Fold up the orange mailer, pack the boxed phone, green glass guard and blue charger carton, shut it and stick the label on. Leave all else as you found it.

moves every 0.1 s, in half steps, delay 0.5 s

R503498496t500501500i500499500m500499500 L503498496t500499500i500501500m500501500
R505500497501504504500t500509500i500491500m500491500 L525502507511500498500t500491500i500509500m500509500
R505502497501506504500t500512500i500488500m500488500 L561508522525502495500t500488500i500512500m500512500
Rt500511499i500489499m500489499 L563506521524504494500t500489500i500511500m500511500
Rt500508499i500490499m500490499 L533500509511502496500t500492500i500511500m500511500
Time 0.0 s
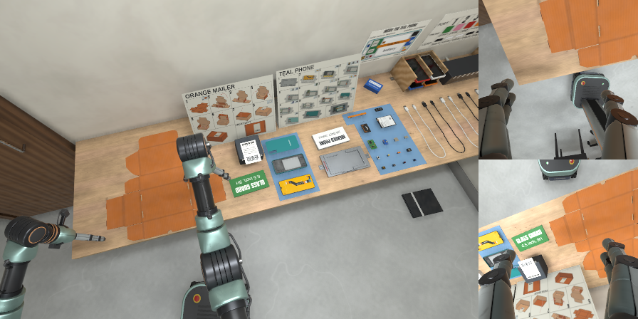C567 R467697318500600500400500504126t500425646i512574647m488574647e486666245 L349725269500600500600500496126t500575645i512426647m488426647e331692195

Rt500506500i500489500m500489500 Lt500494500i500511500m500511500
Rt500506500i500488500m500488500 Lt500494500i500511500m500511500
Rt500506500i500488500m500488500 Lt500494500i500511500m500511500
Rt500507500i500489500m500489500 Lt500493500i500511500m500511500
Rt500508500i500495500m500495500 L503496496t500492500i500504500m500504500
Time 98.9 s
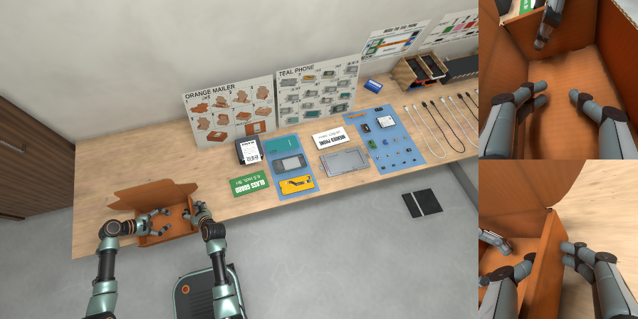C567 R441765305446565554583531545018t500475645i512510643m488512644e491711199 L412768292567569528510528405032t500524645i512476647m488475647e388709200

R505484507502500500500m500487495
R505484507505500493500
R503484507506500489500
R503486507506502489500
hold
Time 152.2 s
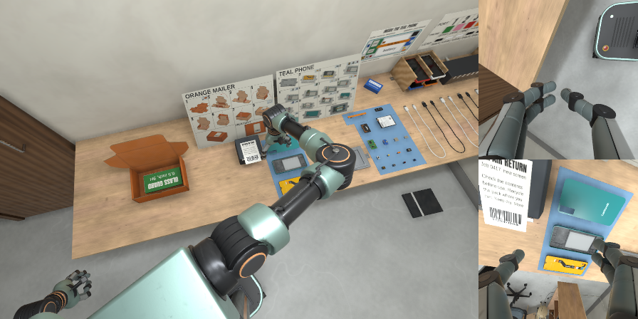C567 R540739365512599489584496554103t500439645i512560647m488559647e565646308 L359739233489595528560529425006t500512645i512489646m488489647e391697142

B470439515
B470439515
B469437516
B468435517
B468434516
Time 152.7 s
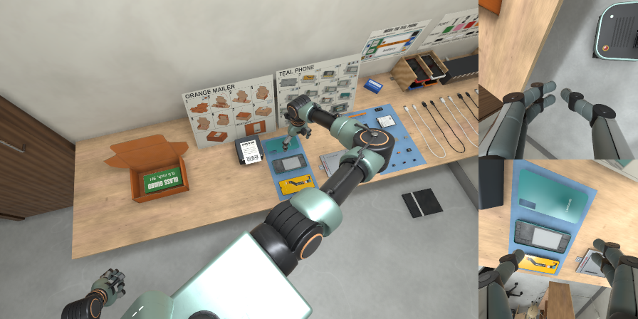C567 R564739376512599490581496558103t500439645i512560647m488559647e592646320 L391739234487595528564529429006t500512645i512489646m488489647e427697145

B467433516
B468435516
B467433517
B467433517
B467434517
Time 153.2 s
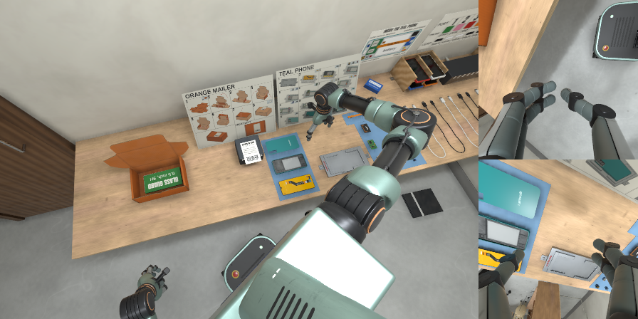C567 R592739390513599491577496563103t500439645i512560647m488559647e624646336 L428739238486595527568529433006t500512645i512489646m488489647e470697152

B468434516
B468436516
B468436516
B470439516
B470439515
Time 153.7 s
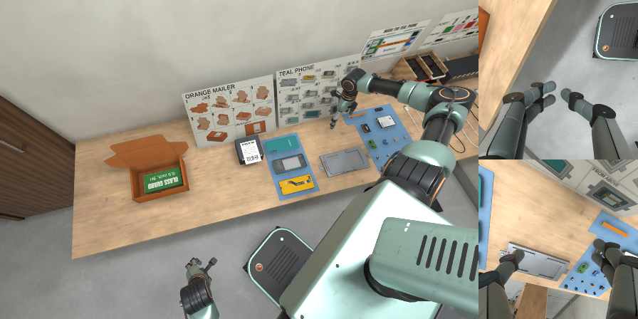C567 R620739407513599491573496568103t500439645i512560647m488559647e654646355 L466738245484595526572529437006t500512645i512489646m488489647e513697161

B471441514
B473445514
B474447514
B475451512
B476452512
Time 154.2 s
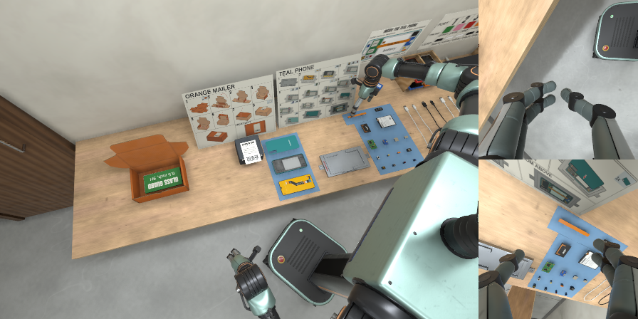C567 R645739424514599492569496572103t500439645i512560647m488559647e683646375 L501738253482595525576529442006t500512645i512489646m488489647e553697172

B478455511
B479458511
B481462510
B483466508
B485469507
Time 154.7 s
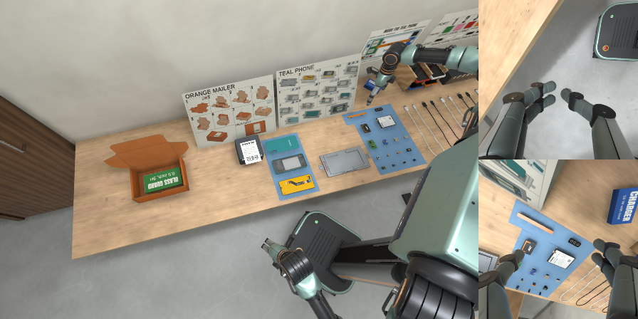C567 R666739440514599493565496576103t500439645i512560647m488559647e706646392 L530738262481595524578529445006t500512645i512489646m488489647e586697183

B486473507
B488477506
B490481505
B493485504
B495489503
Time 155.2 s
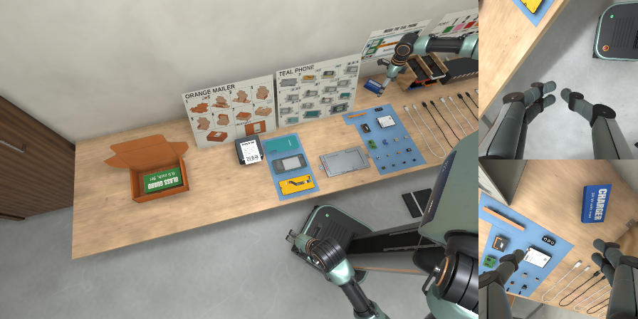C567 R680739452514599493562496578103t500439645i512560647m488559647e721646406 L551738269480595523580529448006t500512645i512489646m488489647e609697192

B496493502
hold
hold
hold
hold
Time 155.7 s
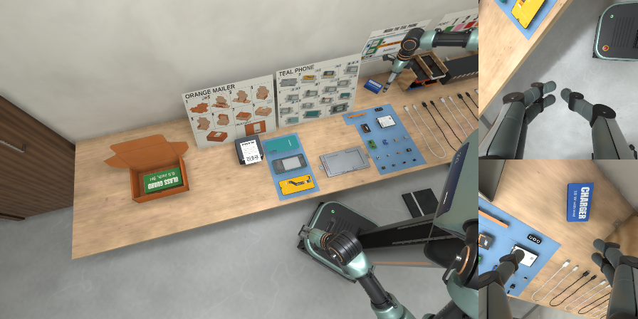C567 R686739458514599494561496579103t500439645i512560647m488559647e729646412 L561738272480595523581529450006t500512645i512489646m488489647e620697197

hold
hold
hold
hold
hold
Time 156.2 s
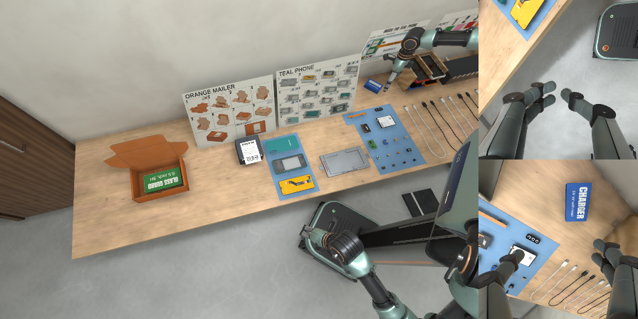C567 R686739458515599494561496579103t500439645i512560647m488559647e729646412 L561739272480595523581529450006t500512645i512489646m488489647e621697197

R498520522508500512500t500508500i500493500m500492500
R496544550516502522500t500512500i500488500m500488500
R496552560517502526500i500488500m500488500
R495552558517502526500t500507500i500495500m500495500
R496554552518502524500t500504500i500495500m500495500
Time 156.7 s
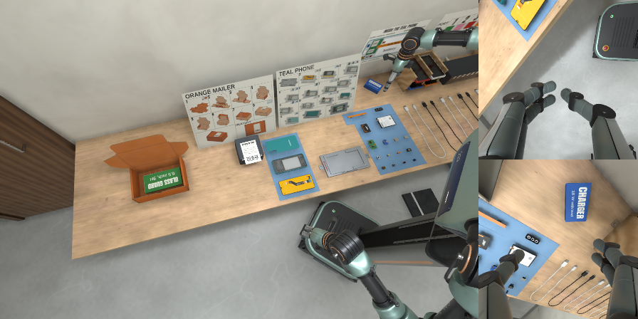C567 R687739458515599494561496579103t500439645i512560647m488559647e729646412 L561738272480595523581529450006t500512645i512489646m488489647e621697197

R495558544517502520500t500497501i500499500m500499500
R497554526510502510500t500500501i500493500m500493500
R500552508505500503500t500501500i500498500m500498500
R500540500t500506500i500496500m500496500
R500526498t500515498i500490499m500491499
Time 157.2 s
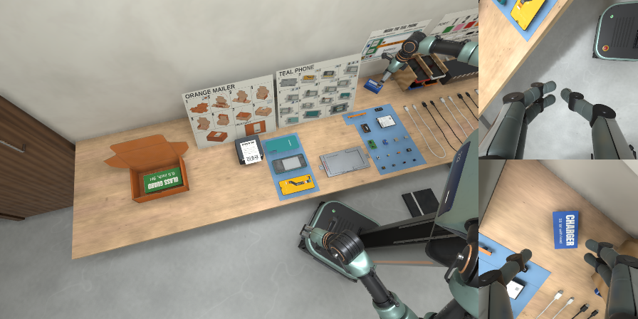C567 R685754473492599508563499578078t500452645i512548647m488547647e728664407 L561738273480595523581529450006t500512645i512489646m488489647e621697197

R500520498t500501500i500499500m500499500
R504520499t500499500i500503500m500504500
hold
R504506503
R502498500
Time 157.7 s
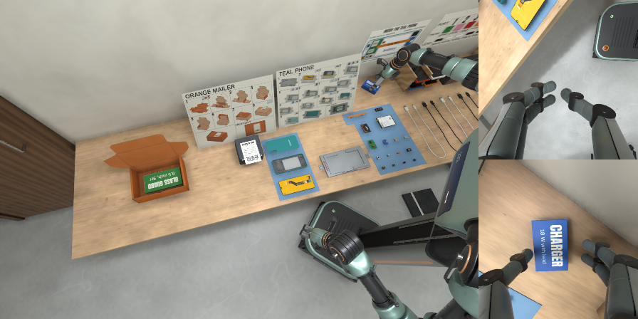C567 R684766477487598512563499577069t500455646i512541647m488541646e721676403 L561738272480595523581529450006t500512645i512489646m488489647e621697197

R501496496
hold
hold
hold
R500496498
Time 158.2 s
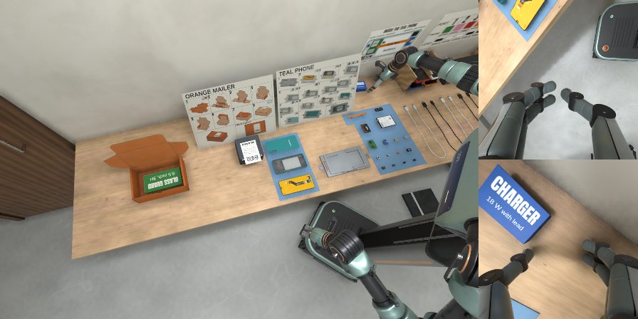C567 R684769477488599512563498577073t500454646i512544647m488544646e719678403 L561738273480595523581529450006t500512645i512489646m488489647e621697197

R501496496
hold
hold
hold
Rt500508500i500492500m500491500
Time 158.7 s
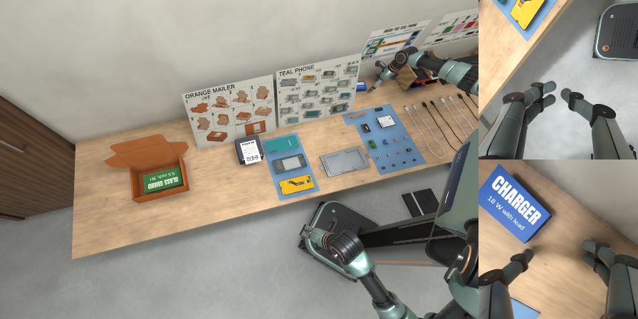C567 R684769477488598512563498577073t500454646i512544647m488544646e719678403 L561738272480595523581529450006t500512645i512489646m488489647e621697197

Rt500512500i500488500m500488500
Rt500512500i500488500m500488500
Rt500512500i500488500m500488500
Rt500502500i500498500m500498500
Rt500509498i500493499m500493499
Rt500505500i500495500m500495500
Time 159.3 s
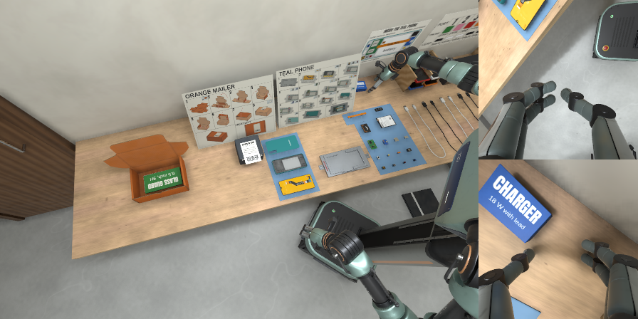C567 R684769477488598512563498577060t500460646i512538647m488538646e719678403 L561738272480595523581529450006t500512645i512489646m488489647e621697197

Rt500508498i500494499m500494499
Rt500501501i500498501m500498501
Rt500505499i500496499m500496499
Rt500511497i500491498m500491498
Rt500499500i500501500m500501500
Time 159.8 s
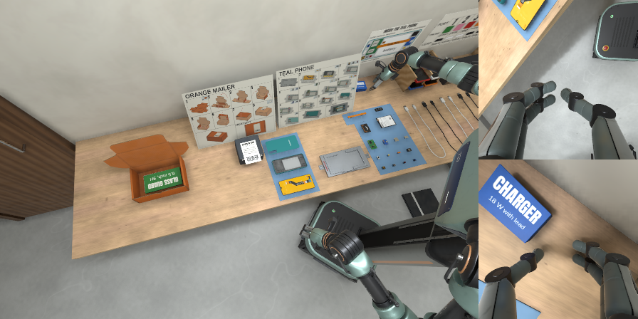C567 R684769477488598512563498577036t500473645i512527646m488526646e719678403 L561738272480595523581529450006t500512645i512489646m488489647e621697197

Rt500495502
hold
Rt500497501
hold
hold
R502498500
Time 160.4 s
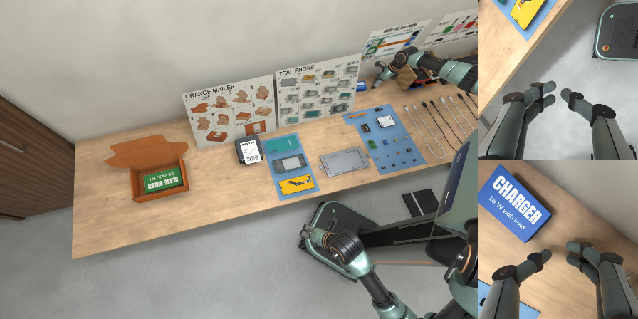C567 R684769477488598512563498577024t500479644i512521646m488521646e719678403 L561738272480595523581529450006t500512645i512489646m488489647e621697197

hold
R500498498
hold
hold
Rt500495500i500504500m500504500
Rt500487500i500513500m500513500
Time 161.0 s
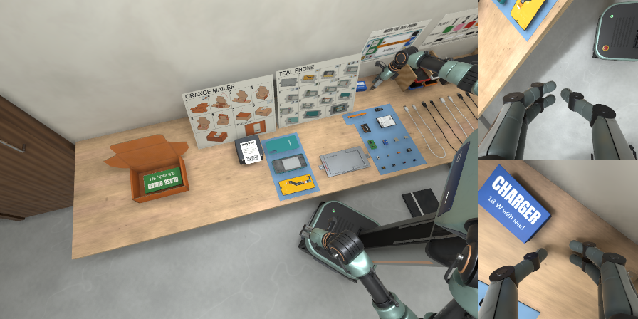C567 R684769477488598512563498577033t500475646i512524646m488524646e719678403 L561738272480595523581529450006t500512645i512489646m488489647e621697197

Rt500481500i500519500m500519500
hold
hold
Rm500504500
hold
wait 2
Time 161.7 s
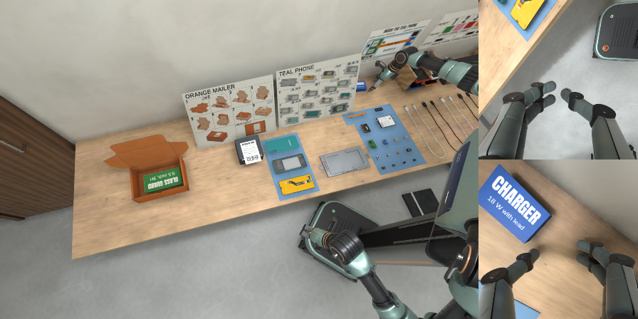C567 R684769477488598512563498577066t500458646i512541647m488541646e719678403 L561738272480595523581529450006t500512645i512489646m488489647e621697197

hold
R500492498
R502468498
R502442498
R500430498
R501434496
R501460496
R500484498
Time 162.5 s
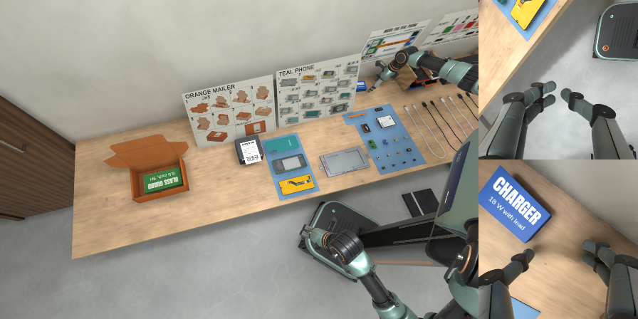C567 R684768477488598512563498577072t500455646i512544646m488544646e719678403 L561738272480595523581529450006t500512645i512489646m488489647e621697197

hold
hold
R486500497500484502500
R474500497500470500500
R468500498500464500500
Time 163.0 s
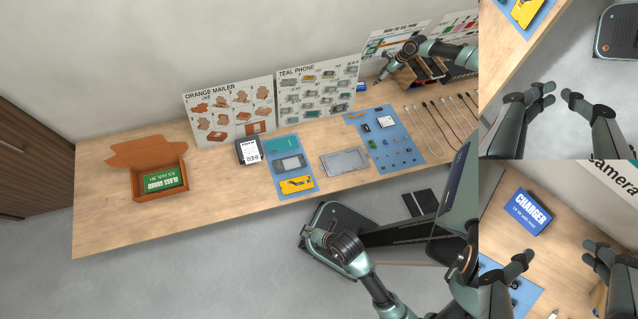C567 R684754477488598513563498577072t500455646i512544646m488544646e728664407 L561738272480595523581529450006t500512645i512489646m488489647e621697197

R468500498500464500500
R467500500500464500500
R469500500500464500500
R470502498502464500500
R470502498502462500500
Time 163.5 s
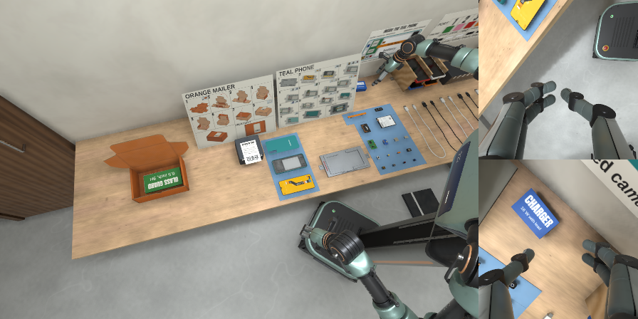C567 R679754477486598510548498588072t500455646i512544646m488544646e724669406 L561738272480595523581529450006t500512645i512489646m488489647e621697197

R470502498500464500500
R470506498500466500500
R478524500500474500500
R486542499500482500500
R490544498502490500500i500501500
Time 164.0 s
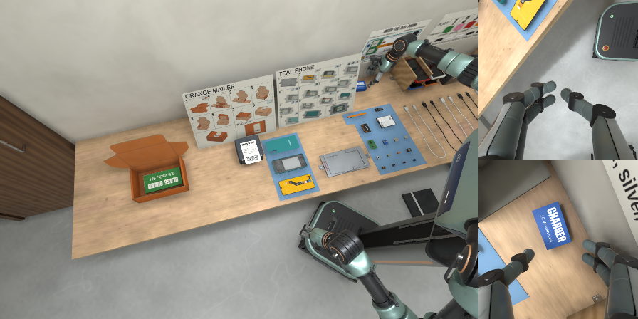C567 R671755477483598504515498599072t500455646i512544646m488544646e716675407 L561738272480595523581529450006t500512645i512489646m488489647e621697197

R496538499
R502530500i500502500
R502522500
R502512500i500502500
hold
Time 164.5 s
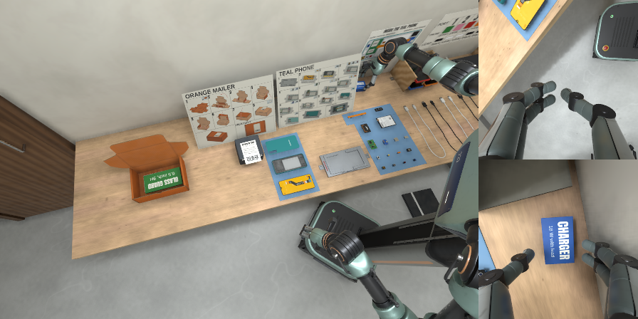C567 R665763477482598501493498600072t500455646i512543647m488544646e703681406 L561738272480595523581529450006t500512645i512489646m488489647e621697197

hold
Ri500502500
Rt500504500i500497500m500496500
Rt500512500i500489500m500488500
Rt500512500i500488500m500488500
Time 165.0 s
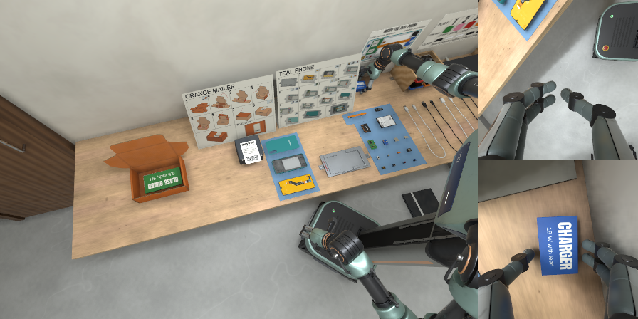C567 R665769477482598501493497600072t500455646i512544647m488544646e699682406 L561738272480595523581529450006t500512645i512489646m488489647e621697197

R500496498498500500500t500512500i500488500m500488500
R501496496t500504500
Rt500508498i500495499m500495499
Rt500517495i500490497m500490497
Rt500523493i500485496m500485496
Ri500484496m500484496
Rt500522494i500482496m500482496
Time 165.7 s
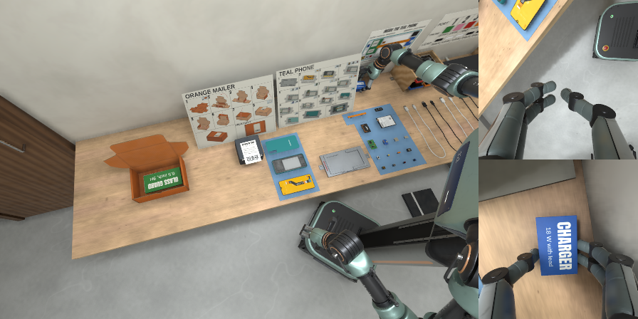C567 R665769477482598501493498600051t500465646i512534647m488534647e699682407 L561738273480595523581529450006t500512645i512489646m488489647e621697197

hold
hold
R503484495 L499500494
R506468489 L498500491
R513452476501500494500
R520442461500500488500
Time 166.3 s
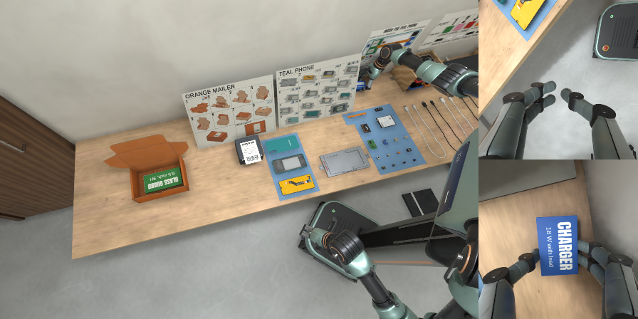C567 R665769477482598500493498600049t500467645i512533647m488533646e699682406 L561738272480595523581529450006t500512645i512489646m488489647e621697197

R522440451496500487500
R521442447494500487500
R519446434491502484500
R518452420489502484500
R518458410489502484500
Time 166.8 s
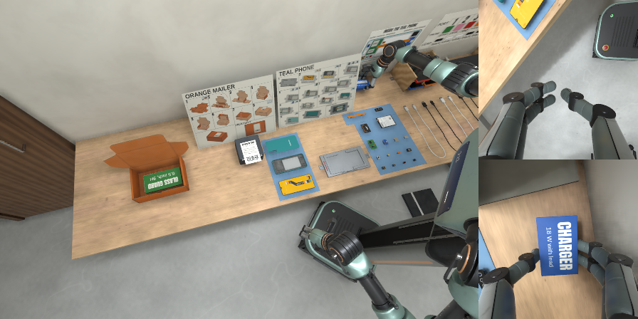C567 R667760473487599501493498600049t500467645i512533647m488533646e712679405 L561739272480595523581529450006t500512645i512489646m488489647e620695196

R517462405489504482500
R517464403490504478500
R513466405492502476500
R477474418496500489500
R437484437499496504500
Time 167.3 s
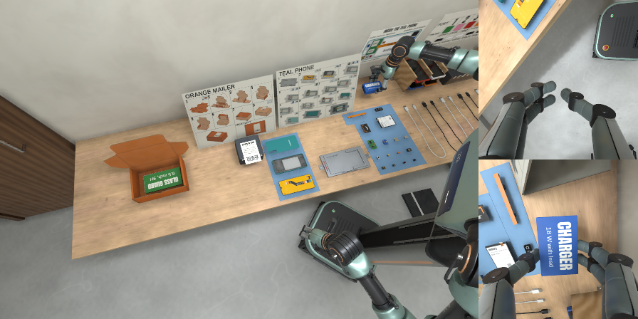C567 R673747453502600494494506600049t500467645i512533647m488533646e728663407 L561739272480595523581529450006t500512645i512489646m488489647e620696196

R417490445502492513500
R413492444503492515500
R415492444504492513500
R415492444504492513500
R413492444503492515500
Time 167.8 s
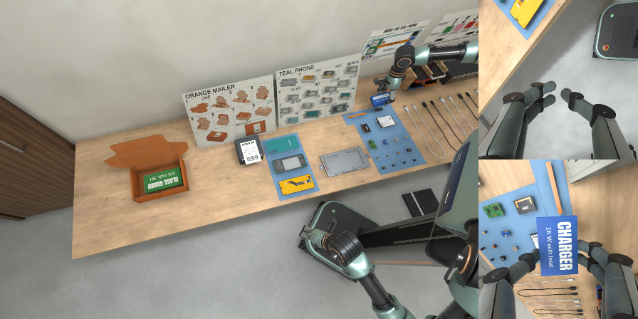C567 R669740430514599490495511599049t500467645i512533647m488533646e731658408 L561739272480595523581529450006t500512645i512489646m488489647e620696196

R413492444503492515500
R417492445504492513500
R417492445506492513500
R417492445507492516500
R416492443509492516500
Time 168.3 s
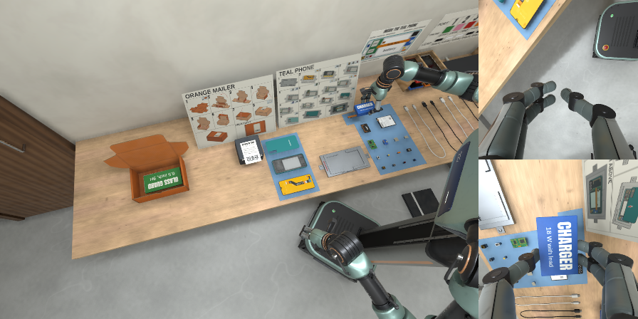C567 R646739417503600494487507599049t500467645i512533647m488533646e722683397 L561739272480595523581529450006t500512645i512489646m488489647e620696196

R418492443509492514500
R419492445507492514500
R450494466504494509500
R486496489
hold
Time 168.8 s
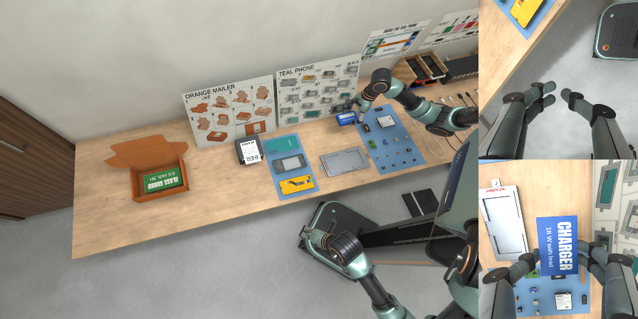C567 R620737401488599499478498598049t500467645i512533647m488533646e694708370 L561739272480595523581529450006t500512645i512489646m488489647e620696196

hold
hold
hold
hold
R502500500
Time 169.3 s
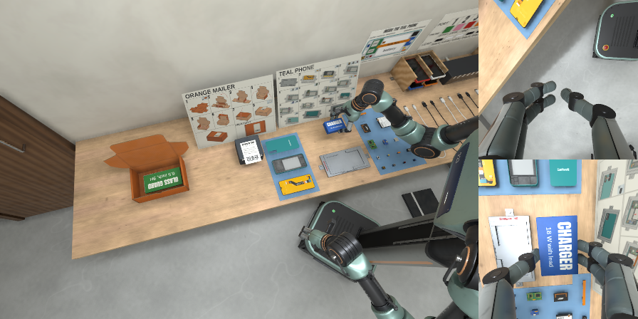C567 R608736393482598502474493596049t500467645i512533647m488533646e681711356 L561739271480595523581529450006t500512645i512489646m488489647e620696196

hold
hold
hold
hold
B501501500
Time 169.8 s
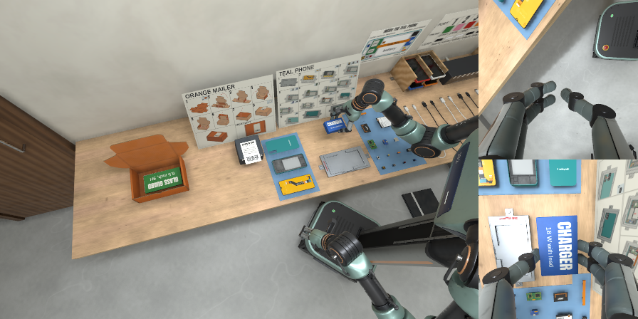C567 R608736394482598502475493596049t500467645i512533647m488533646e681711356 L561739271480595523581529450006t500512645i512489646m488489647e620696196

B503503500
B507507500
B511512500
B514517499
B518520499
B522524499
